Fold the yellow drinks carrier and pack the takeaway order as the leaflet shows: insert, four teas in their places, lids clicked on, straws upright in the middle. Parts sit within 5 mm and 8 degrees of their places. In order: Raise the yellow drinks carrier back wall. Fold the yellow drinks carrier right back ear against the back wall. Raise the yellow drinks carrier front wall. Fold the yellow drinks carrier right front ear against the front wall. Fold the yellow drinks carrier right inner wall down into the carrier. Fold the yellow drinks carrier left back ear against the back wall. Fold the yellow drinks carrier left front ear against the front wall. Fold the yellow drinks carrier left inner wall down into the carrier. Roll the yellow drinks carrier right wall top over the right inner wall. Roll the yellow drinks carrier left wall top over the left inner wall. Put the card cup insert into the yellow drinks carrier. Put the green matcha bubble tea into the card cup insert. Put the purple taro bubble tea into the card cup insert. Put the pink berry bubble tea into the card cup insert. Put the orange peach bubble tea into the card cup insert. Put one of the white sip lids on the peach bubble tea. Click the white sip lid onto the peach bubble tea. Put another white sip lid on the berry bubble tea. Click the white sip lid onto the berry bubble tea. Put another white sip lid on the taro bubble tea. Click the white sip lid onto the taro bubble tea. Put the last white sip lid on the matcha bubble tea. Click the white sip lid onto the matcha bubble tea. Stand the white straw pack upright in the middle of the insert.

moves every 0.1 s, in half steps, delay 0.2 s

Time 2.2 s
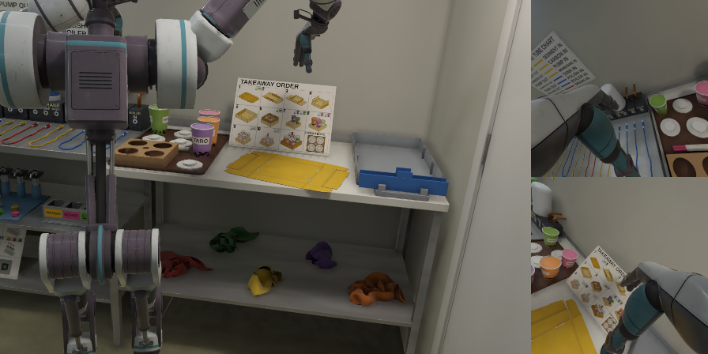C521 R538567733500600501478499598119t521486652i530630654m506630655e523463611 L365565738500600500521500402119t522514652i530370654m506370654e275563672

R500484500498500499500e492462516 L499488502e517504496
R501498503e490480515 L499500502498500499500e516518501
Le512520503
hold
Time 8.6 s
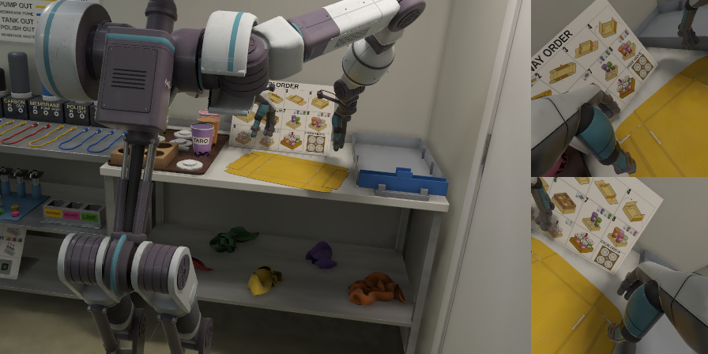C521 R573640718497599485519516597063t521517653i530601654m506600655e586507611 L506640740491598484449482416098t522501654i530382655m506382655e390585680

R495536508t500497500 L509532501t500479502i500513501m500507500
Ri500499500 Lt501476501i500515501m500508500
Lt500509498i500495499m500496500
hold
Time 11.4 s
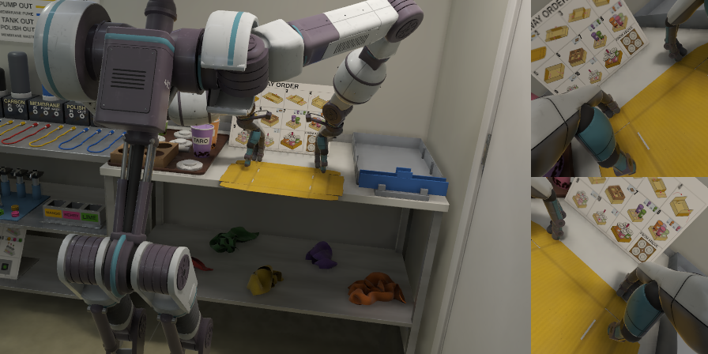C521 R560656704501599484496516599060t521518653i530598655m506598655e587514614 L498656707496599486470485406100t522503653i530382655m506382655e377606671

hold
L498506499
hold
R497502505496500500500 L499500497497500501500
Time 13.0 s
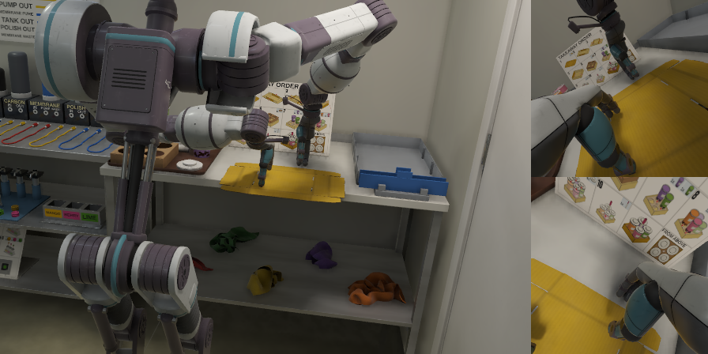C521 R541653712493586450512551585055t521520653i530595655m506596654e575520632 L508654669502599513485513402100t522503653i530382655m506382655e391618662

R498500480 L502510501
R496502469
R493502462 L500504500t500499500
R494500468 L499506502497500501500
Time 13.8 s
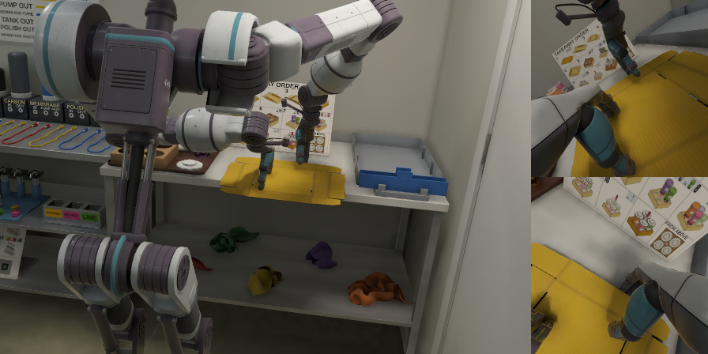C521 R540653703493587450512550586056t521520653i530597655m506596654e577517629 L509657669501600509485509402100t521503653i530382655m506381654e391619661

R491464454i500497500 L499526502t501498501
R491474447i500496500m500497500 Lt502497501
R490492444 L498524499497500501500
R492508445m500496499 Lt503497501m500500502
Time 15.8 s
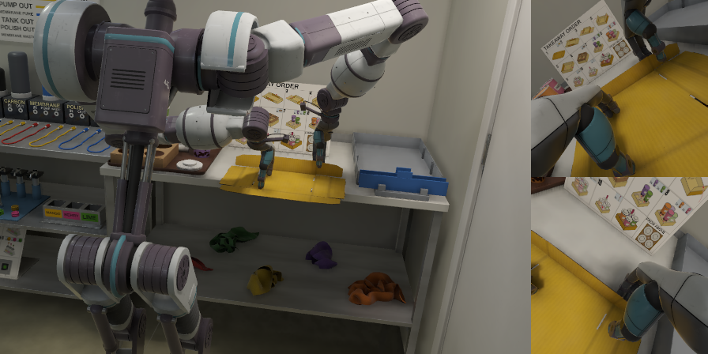C521 R558651694498593464505536593055t521520653i530595655m506596655e590515610 L509658669500600501484501401101t520503652i530382655m506381655e390620661

R517490440 Lm498500501
R484482435
R459480441
R442482454 Lt507494501
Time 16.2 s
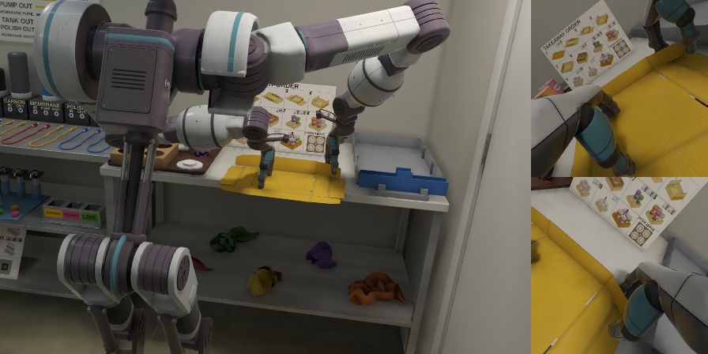C521 R567650684500597474499526597056t521520653i530596655m506596655e599519592 L509658669500600501483501401100t521503653i530382655m506381654e390620661

R430488472i499499499 Lt507494501
R425496495
R425502514 Lt507494501
R434508529
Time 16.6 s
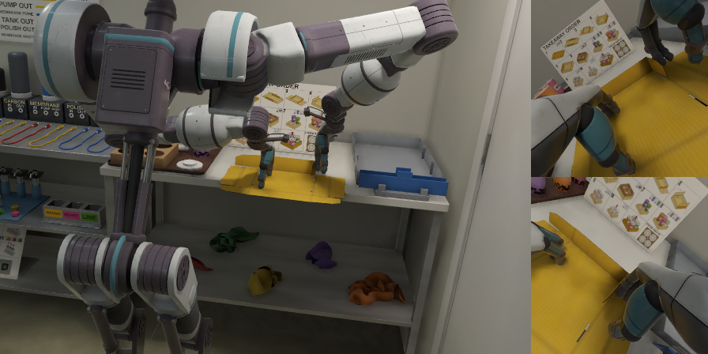C521 R555646675501597474500526597055t521520653i530595654m506596655e601519583 L509658669500600501484501401100t521502653i530382655m505381654e390620661

R465508525i500501500 Lm499501501
R525502497
R577496468503500502500 L500520500t506496501i500498500m499499501
R599494456510498504500 L504504498499500502500m499498501e501496503
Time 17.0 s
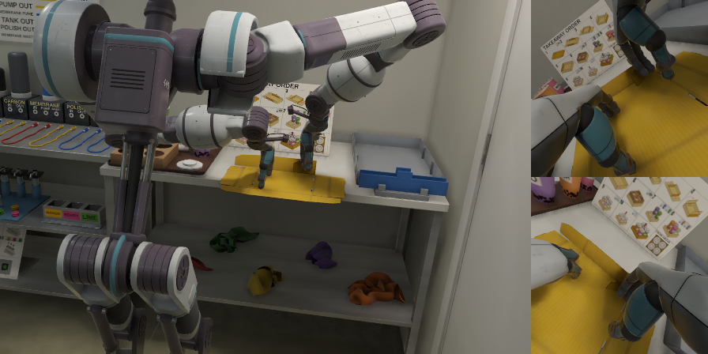C521 R544647679501596473499527596055t522520653i529595654m506596655e597516594 L508658669501600501484501401100t522503653i530382655m506382654e390620661

R587496463513498501500 L504494498499502502500m499497501e503490507
R550496477510498499500 L504492500500502500500t503498501
R519496486506498499500 L501494503500502500500t496503500m501500500
R504496490503498499500 L498498503500504500500t494505499m501501499
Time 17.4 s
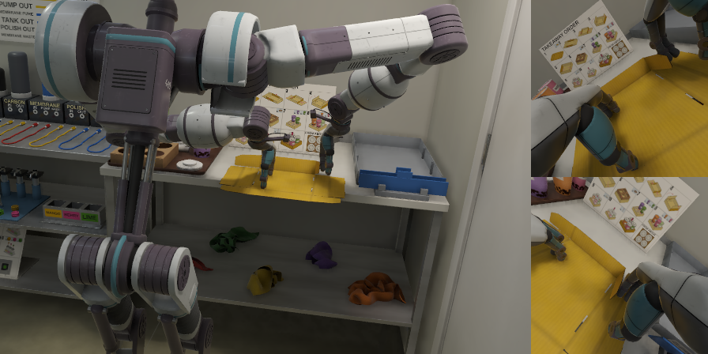C521 R562646672500598480498520598055t522520653i529596654m506596655e604523573 L509657668500600501482501402099t527499654i530380655m505379655e390619662

R506498487504500500500 L498500503500504500500
R510498485506500499500 L500500500500504500500
R510498485506500499500 L503500499500504500500
R507498488504498500500 L502500501500506500500
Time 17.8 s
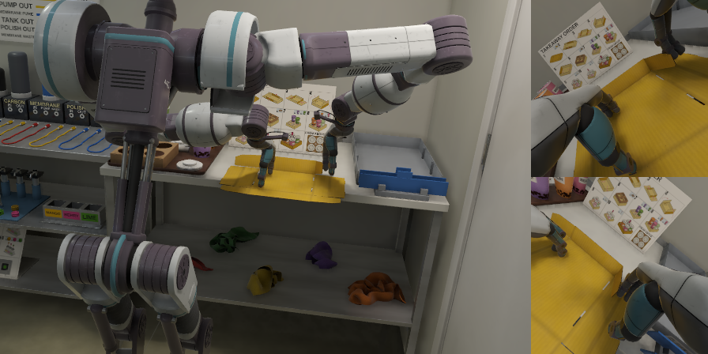C521 R564645670500599483497517599055t522520653i529596654m506596655e607529563 L509656669500600501480501402103t522504653i530380655m506380654e390618663

R507498488504500500500e502526463
R507498488504500500500e500524462 L499500502498504499500
R505498489504498500500e499526464 L500500500498504499500
R501500491504498500500e499512478 L500500500500504500500
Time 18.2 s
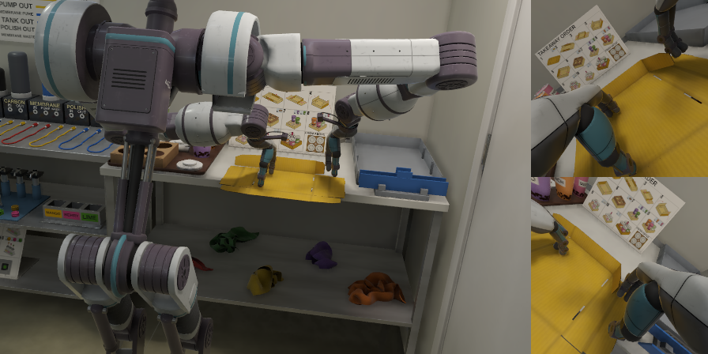C521 R566644667500599487497513599055t522520653i529596654m506596655e608536554 L509656669500600501477501403103t522504653i530380655m506380654e389617663

R503498492506498499500e498482492 L502500501500504500500
R505498489506498499500 L502500501500504500500
R505498484507500500500 L499500502500506500500
R493500474512500500500 L500500504500512500500
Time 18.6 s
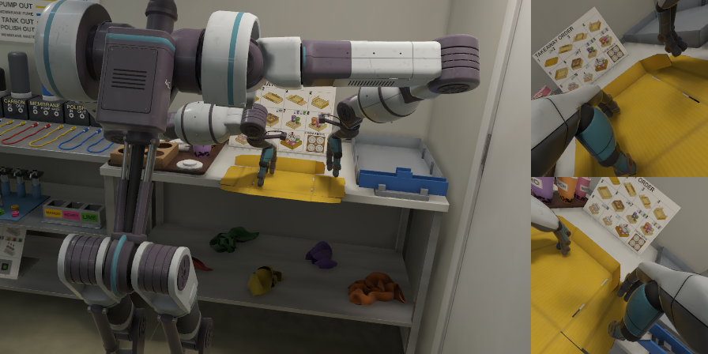C521 R567644665501600491496509599055t522520653i529596654m506596655e608537549 L509656669500600500474500403103t522504653i530380655m506380654e388617664

R475504461518498502500e492456483 L501502506500518500500
R462506452522498502500e493470470 L503500507500522500500
R455508451523498501500e497490460 L501500506500522500500
R451510455523498501500e498510461 L500500507500520500500
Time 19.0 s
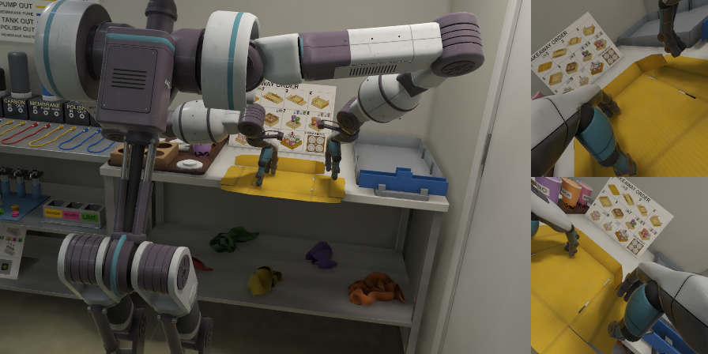C521 R564644660500600501495499600055t522520653i529596654m506596655e607526548 L510656670500600501465501406103t522504653i530380655m506380654e386615665

R448512458522498502500 L502500508498520499500
R447514457522498502500 L502502508498522499500
R443514455525498502500 L502500508500522500500
R440514453525498502500 L502500508500524500500e478480512
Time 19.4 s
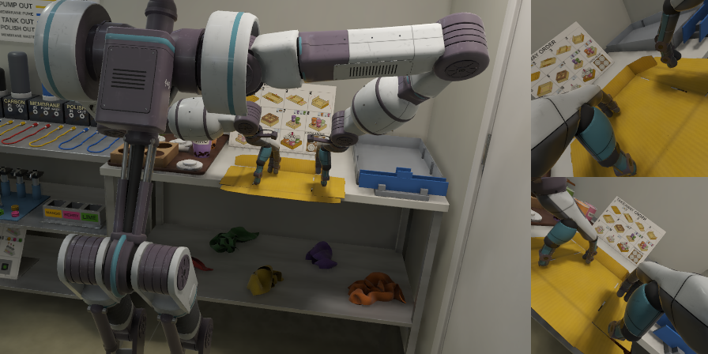C521 R556645652500599515495485599055t522520653i529596654m506596655e606527540 L510656671500600501453500412103t522504653i530380655m506380654e382612667

R437518451528496501500 L501500510498526499500
R430526446529496502500 L502502511498530499500
R428542452529496502500 L504502512498532499500
R437570472524496503500 L503502514500534500500e476470516
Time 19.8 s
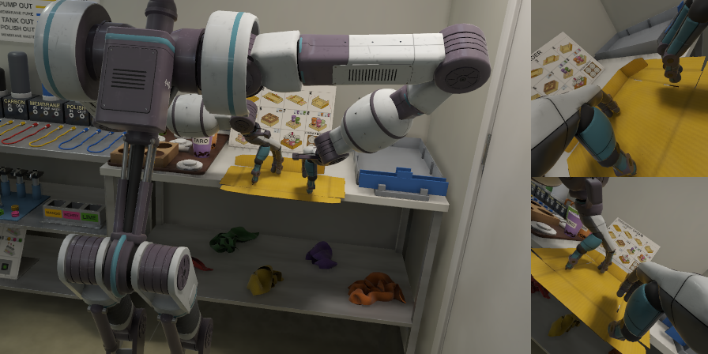C521 R542648642498593536493464593055t522520653i529596654m506596655e606532535 L510656674500600500436500423103t522504653i530380655m506380654e378608669

R455580493516496501500 L502502515500536500500e476468516
R479554503 L505500515498536499500e479468515
L502504511498530499500e484476511
L498512506498516499500
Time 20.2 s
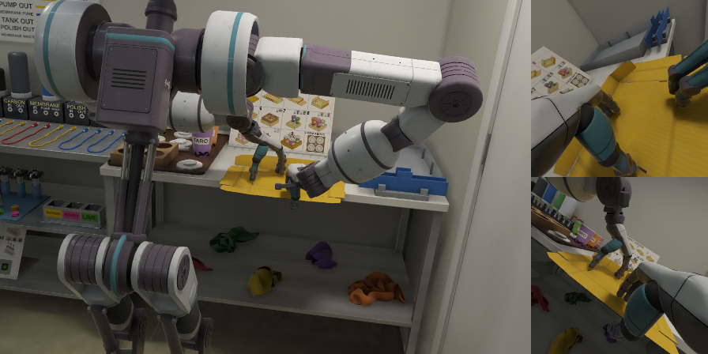C521 R531660638495587549491450586055t522520653i529596654m506596655e607549540 L511656676499600501419500441103t522504653i530380655m506380654e374603672

R499500497 L497522501498506499500
L501524498
L500526500
hold
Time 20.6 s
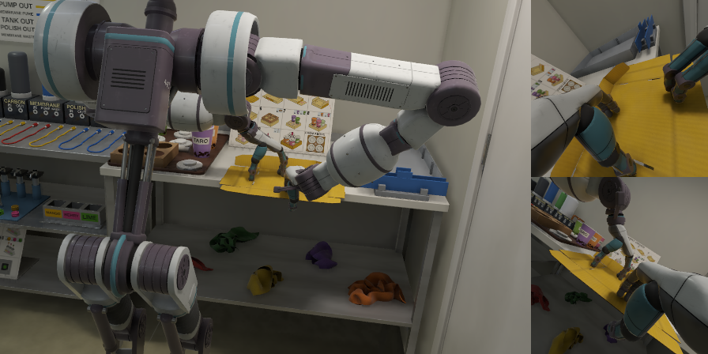C521 R530661638496587549491451586055t522520653i529596654m506596655e607552541 L511658677501600501413501450103t522504653i530380655m505381654e372600673

L498526499m501498501
Lm501498502
Lt500498501
hold
Lm502497502
R504502505 Lt500498500
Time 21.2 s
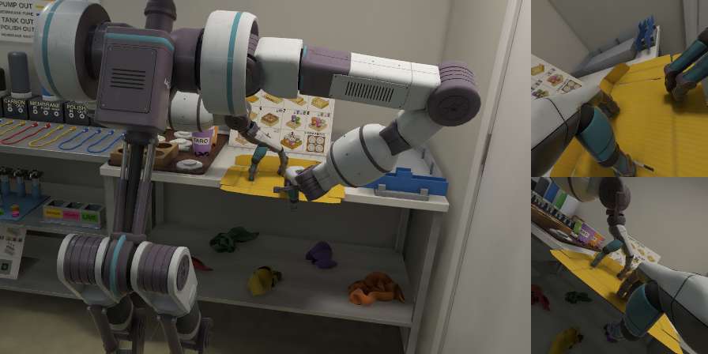C521 R530661637496587549491451587055t522520653i529596654m506596655e607552541 L512658677501600501413501450104t521505653i530380655m505381654e372601673

R506502506 Lm502496502
Lt500497500
hold
Lm502495501
hold
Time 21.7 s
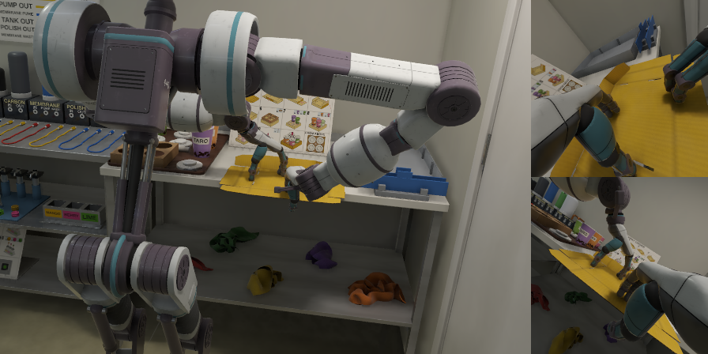C521 R531661638496587549491451587055t522520653i529596654m506596655e607552541 L511658677501600501414502450104t521505653i530380655m506381655e372601673

R505500522501498503500 Lt501497501
R511496547501496503500
R511478550 Lt501497501m501495501
R507456533
R504442524 Lt500496500m501494501
